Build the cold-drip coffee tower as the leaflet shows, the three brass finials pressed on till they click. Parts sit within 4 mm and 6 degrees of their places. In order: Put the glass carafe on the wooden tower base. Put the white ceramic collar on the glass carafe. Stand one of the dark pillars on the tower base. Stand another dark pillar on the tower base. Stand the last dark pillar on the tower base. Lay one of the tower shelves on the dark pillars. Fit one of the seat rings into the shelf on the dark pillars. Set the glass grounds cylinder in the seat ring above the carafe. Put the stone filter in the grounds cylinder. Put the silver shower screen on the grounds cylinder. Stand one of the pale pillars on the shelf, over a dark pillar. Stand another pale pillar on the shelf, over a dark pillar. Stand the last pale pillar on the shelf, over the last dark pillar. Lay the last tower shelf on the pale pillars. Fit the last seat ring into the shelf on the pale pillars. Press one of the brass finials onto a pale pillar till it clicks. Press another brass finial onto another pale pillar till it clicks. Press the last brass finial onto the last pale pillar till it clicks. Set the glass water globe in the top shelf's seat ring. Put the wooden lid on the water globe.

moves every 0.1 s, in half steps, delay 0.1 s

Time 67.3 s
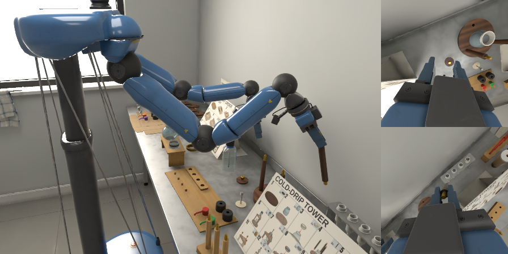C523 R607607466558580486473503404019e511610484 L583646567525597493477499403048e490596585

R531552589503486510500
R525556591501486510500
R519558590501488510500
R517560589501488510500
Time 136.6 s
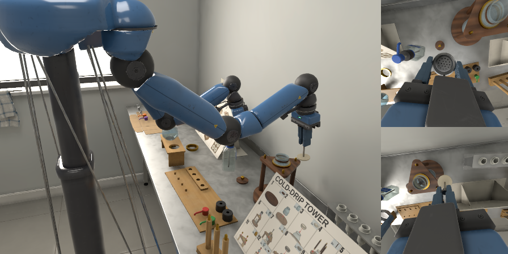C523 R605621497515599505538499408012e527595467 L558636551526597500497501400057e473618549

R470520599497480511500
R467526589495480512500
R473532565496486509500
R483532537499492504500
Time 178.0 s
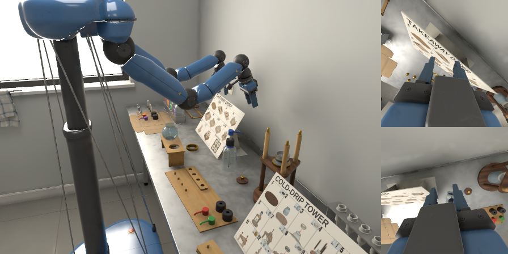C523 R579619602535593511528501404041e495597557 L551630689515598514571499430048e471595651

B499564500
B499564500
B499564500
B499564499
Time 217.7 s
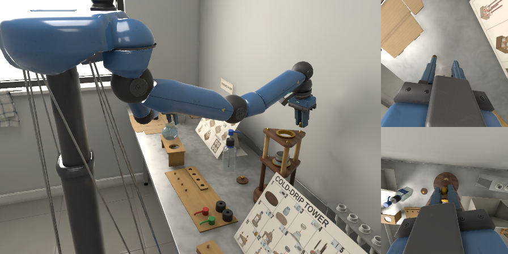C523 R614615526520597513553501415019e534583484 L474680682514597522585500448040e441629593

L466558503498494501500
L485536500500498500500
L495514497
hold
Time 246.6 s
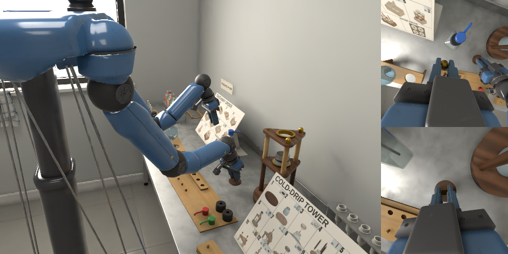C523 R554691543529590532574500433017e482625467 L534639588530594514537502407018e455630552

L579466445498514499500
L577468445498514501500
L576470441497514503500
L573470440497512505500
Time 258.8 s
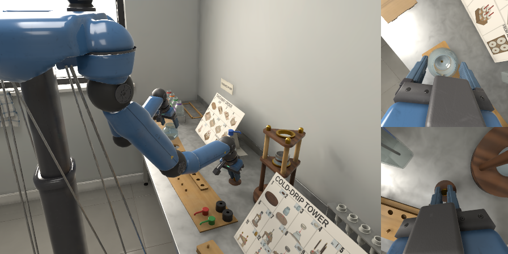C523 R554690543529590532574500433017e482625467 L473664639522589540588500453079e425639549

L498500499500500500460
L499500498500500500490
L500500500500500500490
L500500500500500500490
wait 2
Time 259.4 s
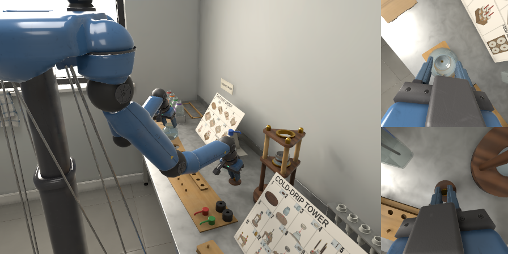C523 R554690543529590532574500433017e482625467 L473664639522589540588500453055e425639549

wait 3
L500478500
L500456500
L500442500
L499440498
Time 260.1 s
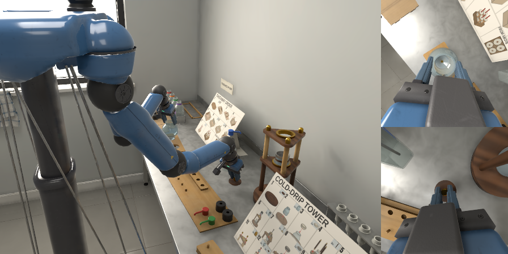C523 R554691543529590532574500433017e482625467 L473658639522589540588500453055e426639551

L499438498
L502438499
L517436494501504498500
L538434486505510497500
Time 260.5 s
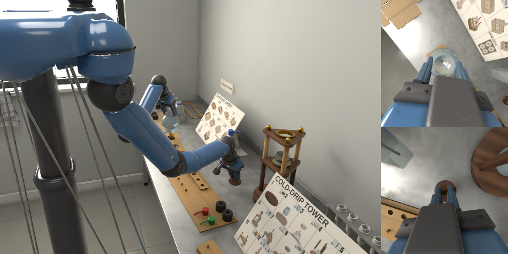C523 R554690543529590532574500433017e482625467 L474644639522589540588500453055e429637556

L563434480509514496500
L584438472509518494500
L591442468509520494500
L592446466509520494500
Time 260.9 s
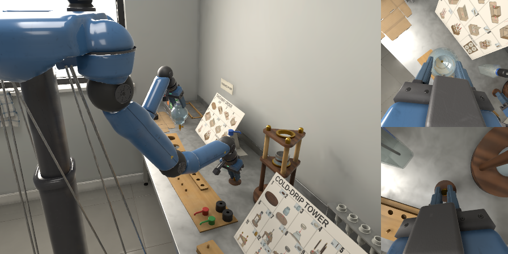C523 R554690543529590532574500432017e482625467 L489630634530586542582500443055e435635561

L594450463507520494500
L593454461505520495500
L592456458505520495500
L592458456503520495500
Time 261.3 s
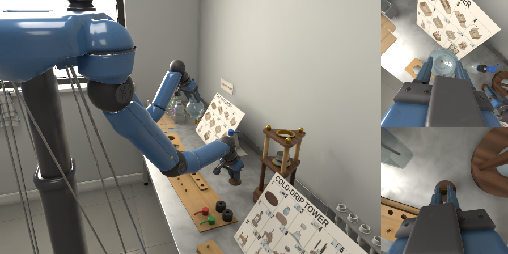C523 R554691543529590532574500433017e482625467 L510620625540582541572500431055e446631563

L593460453501518496500
L590460450501518496500
L589460446501518496500
L587462444501518498500
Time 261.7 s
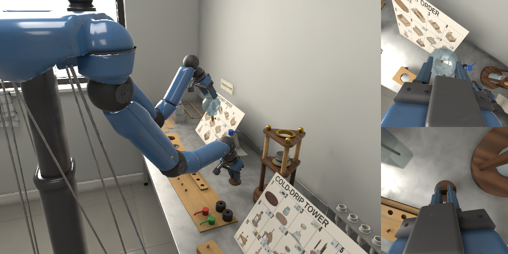C523 R554691543529590532574500432017e482625467 L531611615547581536562499421055e458625564

L584462441501518498500
L581462438499518498500
L580462434499516498500
L579464432500516500500
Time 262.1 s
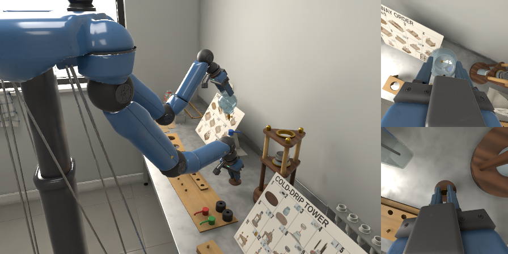C523 R554691543529590532574500432017e482625467 L550604601552580529551498414055e470618561

L577464429500518500500
L572462426500516500500
L569464422499516502500
L566464421499516502500
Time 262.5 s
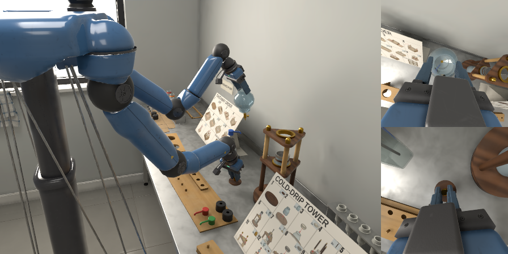C523 R554691543529590532574500432017e482625467 L567596585555581522540498408055e482609556

L561464418499516502500
L558464415499516502500
L554464414499516502500
L551464410499514504500
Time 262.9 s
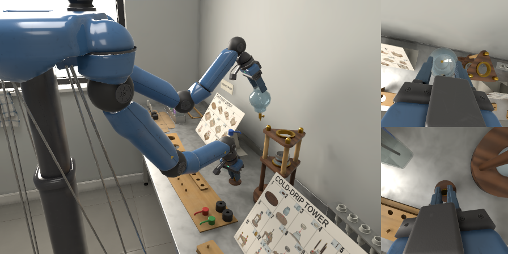C523 R554691543529590532574500432017e482625467 L581589566554583514528498404055e492598548

L546464407499514504500
L541466405499516504500
L537468402500516506500
L532468401500514506500
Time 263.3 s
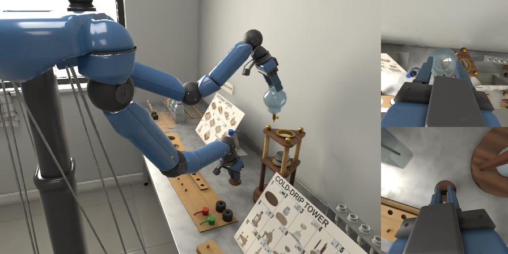C523 R554691543529590532574500433017e482625467 L591582546552585508517499401055e499586539

L526472400500514506500
L520478402500516508500
L512492420500512506500
L505506447499508504500
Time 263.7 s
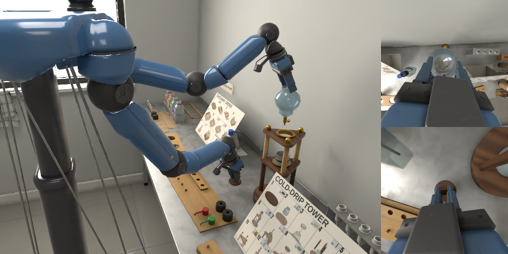C523 R554691543529590532574500432017e482625467 L597577524547588502506500400055e504573528

L502508475
hold
L499496502500500500500
hold
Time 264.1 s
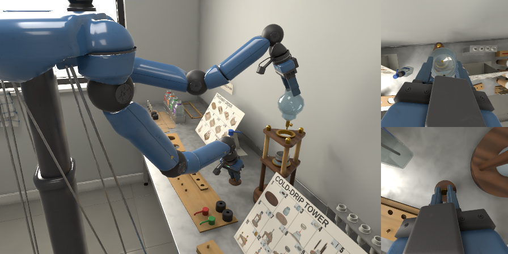C523 R554691543528590532574500433017e482625467 L597578519546589501503499400055e504571525

L496500501
L496510501
L497520503
L497522503
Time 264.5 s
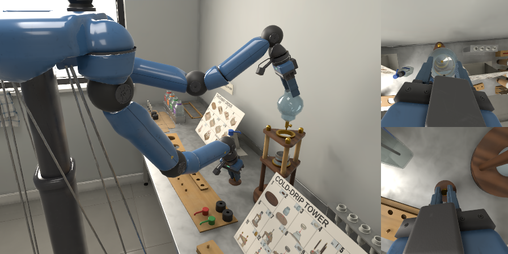C523 R554690543529590532574500433017e482625467 L597580519545589501503499400055e504571525

L498522501
L500528500
L498536499
L498540499
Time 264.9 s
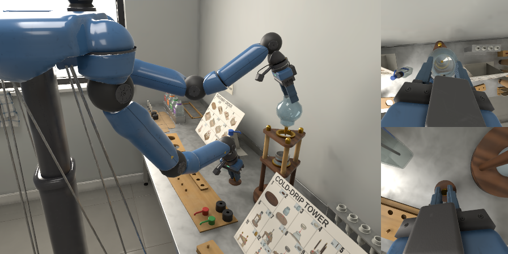C523 R554691543529590532574500433017e482625467 L597587520545589501503499400055e503576525

L498540501
L500540500
L498540501
L498536499
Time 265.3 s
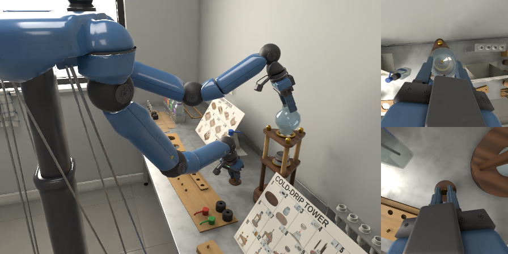C523 R554691543528590532574500433017e482625467 L597596520545589501503499400055e501582525

L498530499
L498514501
L498502501
hold
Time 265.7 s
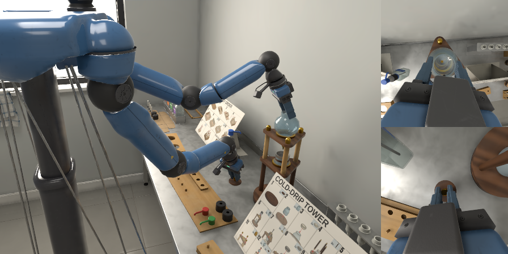C523 R554690543529590532574500433017e482625467 L597602520546589501503499400055e499586525

hold
L500500500500500500515
hold
hold
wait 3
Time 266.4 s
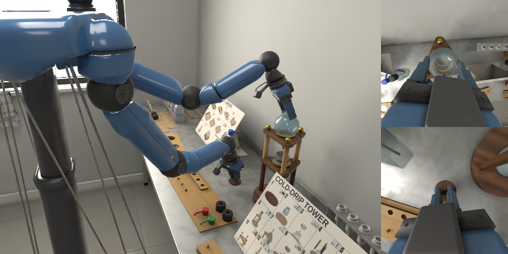C523 R554690543529590532574500433017e482625467 L597602520546589501503500400070e499586525

R508490492501502498500 L498486501
R524476481505504495500 L494464502499500498500
R525462462506502492500 L477456514500500494524
R514450443504496491500 L445468535501498487500
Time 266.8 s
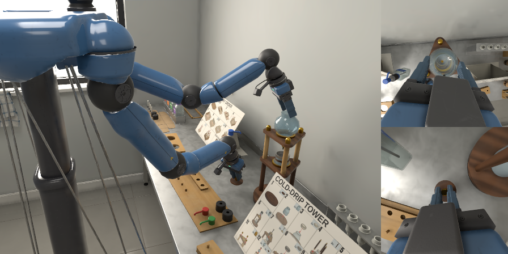C523 R556688541531589533573500431017e482626465 L597598520546589501503499400070e500585525

R488446431501488489500 L422488551499498488500
R458446432497480490500 L414506557500500492500
R444444434494478491500 L419526560502500499500
R449438433492480492500 L433552559502498508500
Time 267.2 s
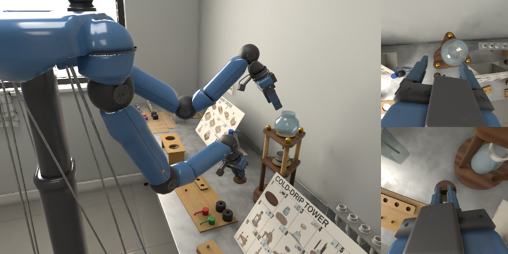C523 R554677527534587537578495438017e474634453 L582595530553585501504499400087e492600531

R468432434492486494500 L452564546502498514500
R492424436493494496500 L470562526500500516500
R515420438497502497500 L487546512499500513500
R534420442499508496500 L495522503
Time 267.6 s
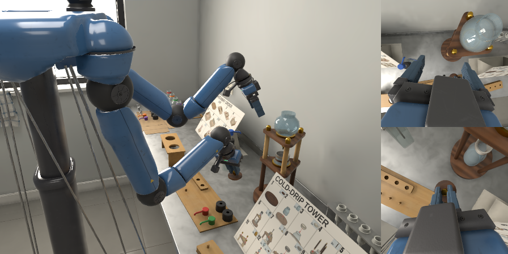C523 R547661512535587535584488447017e467638445 L570607540546589502504500400094e485609536

R546420445501514496500 L498504501
R552422447503518495500
R559424448503520495500
R563426449503520497500
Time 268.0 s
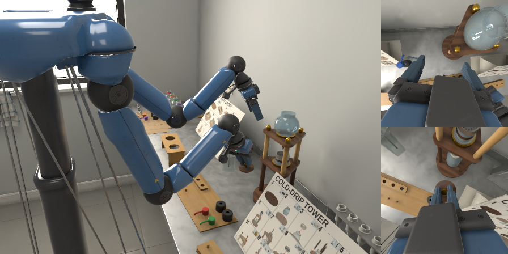C523 R556644500541585533578486439017e473636445 L570610540544590502505500400094e484610536

R566428450505522497500
R566428450505524495500
R565430448505524495500
R563428449507522496500
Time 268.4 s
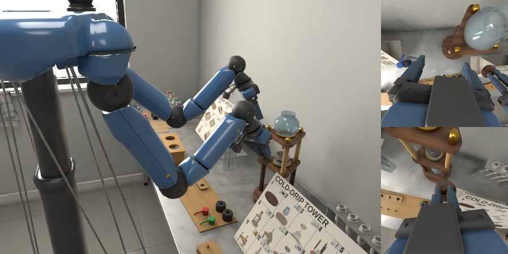C523 R570628488549583528566486426017e486631447 L570610540544590502505500400094e484610536

R564428450507522496500
R562426451507524496500
R562426453508524498500
R561424455508522498500
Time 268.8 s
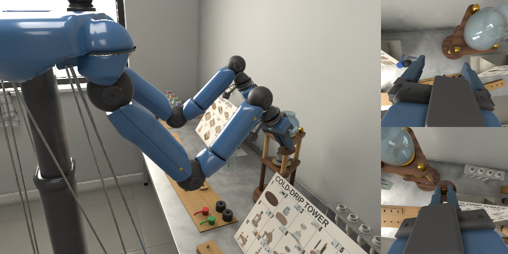C523 R585612477555580523552489415017e499623446 L570609540544590502505500400094e484610536

R562420459508522498500
R562420467506522500500
R561420486507518502500
R557420512507514504500
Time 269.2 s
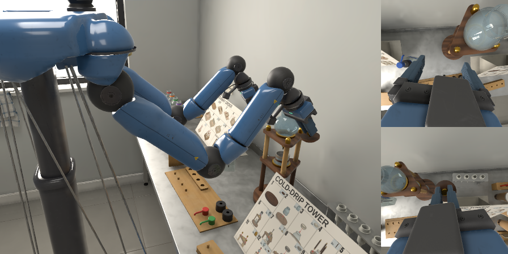C523 R599595468559579518537494407017e514610445 L570610540544590502505500400094e484610536

R545434544506508507500
R526458578503500510500
R507482599499492513500
R493498607497488511500
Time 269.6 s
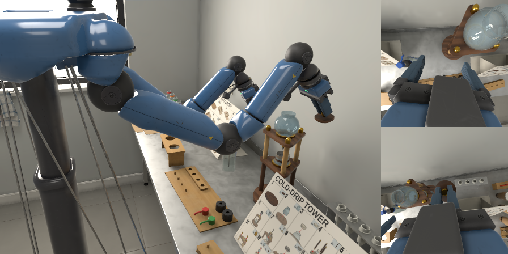C523 R609581476555581518531500405017e524592452 L570610540544590502505500400094e484610536

R480510604497486511500
R470520601497484511500
R465524598496482509500
R462528592494482510500
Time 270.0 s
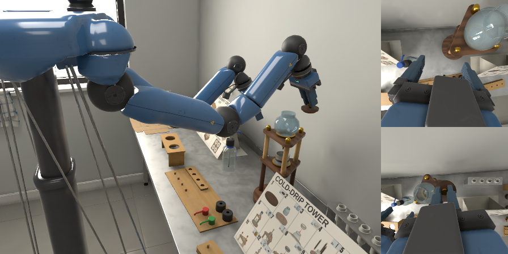C523 R605583500545587521540501409017e524585464 L570610540544590502505500400094e484610536

R463524580494484510500
R468520562496486507500
R477514539
R489506515
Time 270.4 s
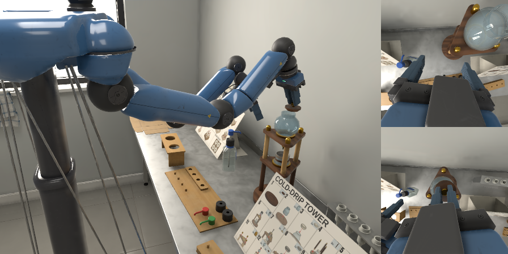C523 R598589518537590522551500414017e520583472 L570610540544590502505500400094e484610536

R498500501500498500500
hold
hold
hold
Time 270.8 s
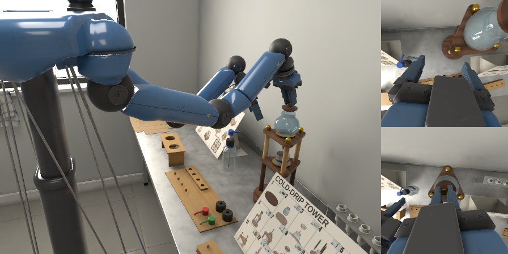C523 R597590520536591522553500415017e520583473 L570609540544590502505500400094e484610536

hold
R496498501
hold
hold
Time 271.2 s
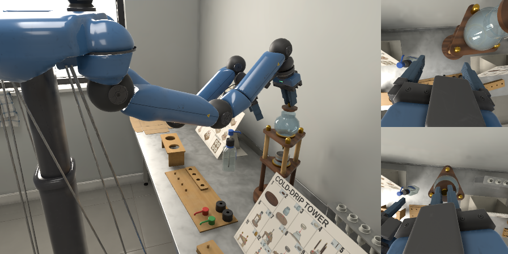C523 R597590520536591522553500415017e520583473 L570610540544590502505500400094e484610536

hold
R500512500
R501522502
R500522500
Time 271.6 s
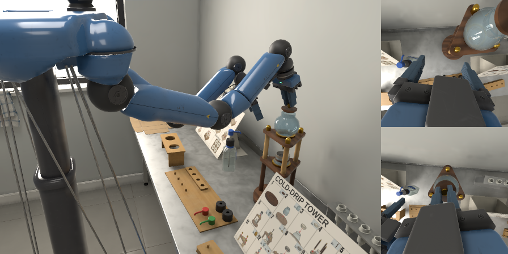C523 R597592520536591522553500415017e519584473 L570610540544590502505500400094e484610536

R500516500
R500510500
hold
hold
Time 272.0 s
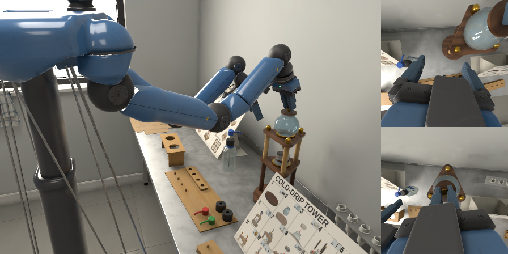C523 R597595520536591522553500415017e519586473 L570609540544590502505500400094e484610536

hold
R500502500500500500515
hold
hold
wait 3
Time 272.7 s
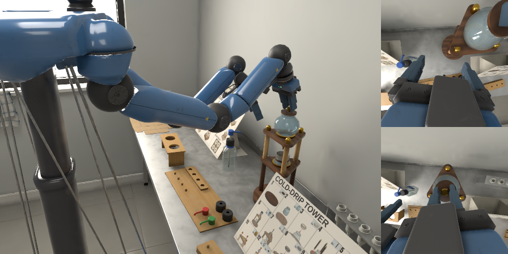C523 R597595520536591522553500415032e519586473 L570610540544590502505500400094e484610536

R498494501 L496500499
R498478501 L483510498501500498500
R500458500500500500540 L468520498501500496500
R500436500500500500540 L448528497500500494500
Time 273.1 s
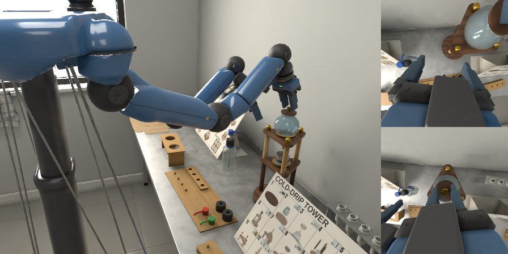C523 R597593520536591522553500415032e519585473 L569611540545589502505500400094e483612536

R502418501500500500540 L433534497500500492500
R503410503502500499540 L427532496500500492500
R503408503501500498540 L429526496500500492500
R502412501501500498540 L441520497500500494500
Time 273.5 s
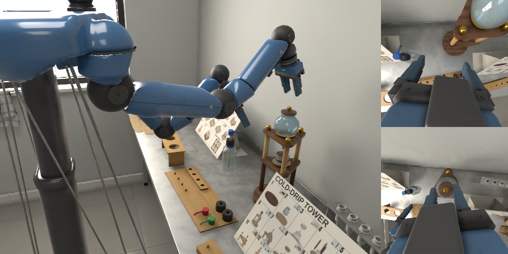C523 R598577520536590523553500415049e522573475 L555617539550587503505500400094e470624535

R502418501501500498531 L458514496
R502434499 L481506497
R499454498 L496502499500500500500
R500478500
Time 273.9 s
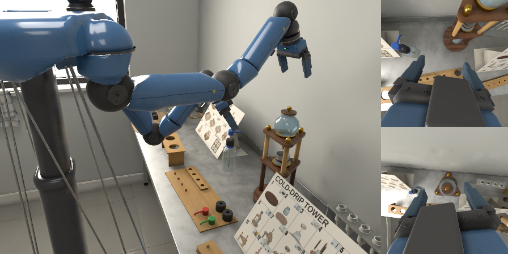C523 R598559521538590523553500415094e525559476 L545620539553585503505500400094e461629535

R500494500
hold
hold
hold
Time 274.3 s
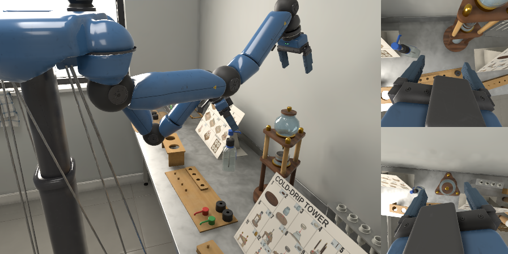C523 R598556521538590523553500415094e525557476 L546621539553585503505500400094e460630535

hold
hold
hold
hold
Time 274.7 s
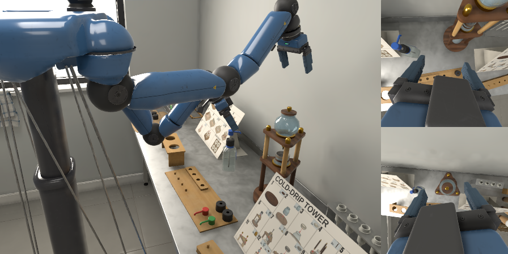C523 R598556521538590523553500415094e525557476 L546621539553585503505500400094e461630535

hold
hold
hold
hold
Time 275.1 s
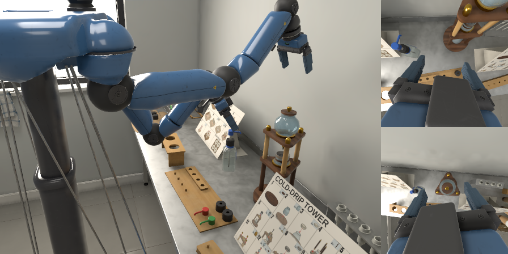C523 R598556521538590523553500415094e525557476 L546621539553585503505500400094e461630535

done
